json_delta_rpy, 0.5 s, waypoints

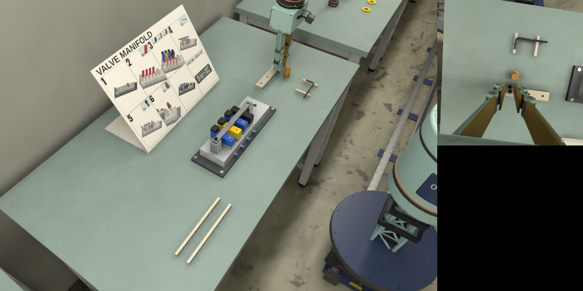R -39 -672 929, 0 0 -100, 100 0 0, 24. Camera 969 -280 1733, -52 -35 -78, -56 83 0

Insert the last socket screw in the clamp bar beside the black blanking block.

{"arm": {"position": {"x": 0.2, "y": -0.5, "z": -7.8}, "rotation": {"roll": -0.2, "pitch": 0.0, "yaw": 0.0}}}
